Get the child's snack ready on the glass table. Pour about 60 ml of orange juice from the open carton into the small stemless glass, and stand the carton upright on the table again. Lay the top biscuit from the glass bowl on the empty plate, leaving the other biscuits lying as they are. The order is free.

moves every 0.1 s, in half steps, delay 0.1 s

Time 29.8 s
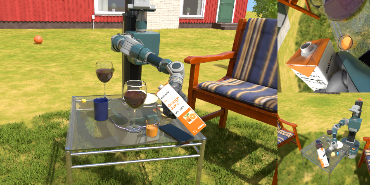C519 R541590482535517408429569485060t513510624i521584625m504586625r488586622l473585608e491552588

R497414565514468517500
R493422570513466515500
R486424574513466515500
R479432575513464515500
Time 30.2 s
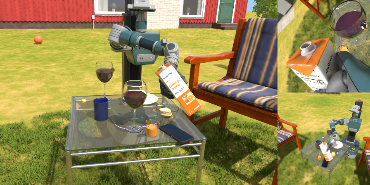C519 R541575495551531420424561476060t513510624i521584625m504586625r488586622l473585608e474536588

R470438574513464515500
R459448576511464514500
R452456576510462512500
R440466575507460512500e392488530
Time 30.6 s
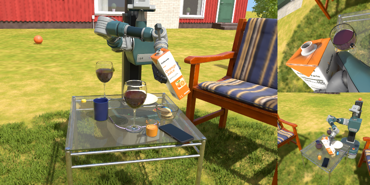C519 R534564511564543437426555462060t513510624i521584625m504586625r488586622l473585609e455527592

R433474573506460511500e387498536
R422486569504460507500e382512543
R416494567502460506500
R409504565498460504500
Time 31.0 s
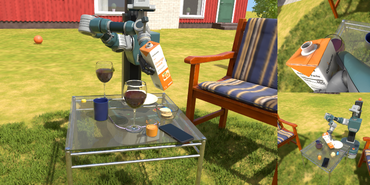C519 R521561525576550458435551444060t514510625i521584625m504585625r488586622l473584609e433526599

R405510563495460504500
R399520557491460502500
R398524553490460500500
R400530549487462500500
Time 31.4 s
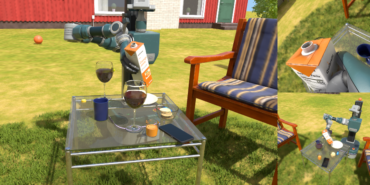C519 R501564538583550477452546426060t514510625i521584626m504585625r488586622l473584609e408538612

R403532546486462499500
R405534542485462497500
R407536538483462496500
R410536536481464495500
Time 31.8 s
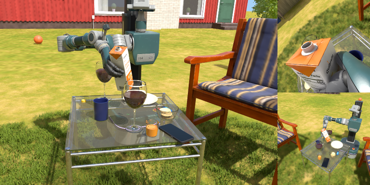C519 R484570547587548493471540413060t514510625i521584626m504585625r487586622l473584609e392556630

R415538532479464497500e476564572
R421536529479464499500e484556560
R426534527479466499500e493550545
R430534525477466501500
